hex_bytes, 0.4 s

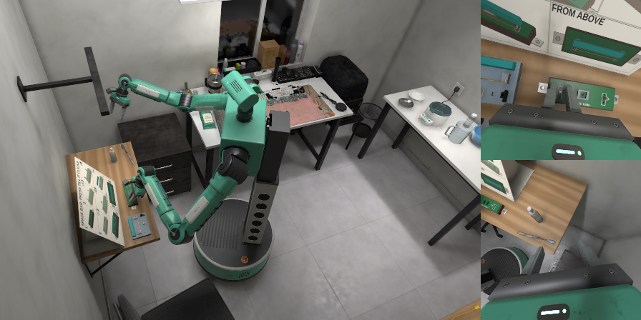R -581 1447 1554, -27 87 -42, -85 -1 53, 70. L -422 1620 1085, -43 88 -18, -40 -1 92, 18. Base. Camera 2459, 8 75 66, 99 -11 0

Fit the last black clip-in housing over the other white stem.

8008008008008008005DE83580879B800800800D5A800800800
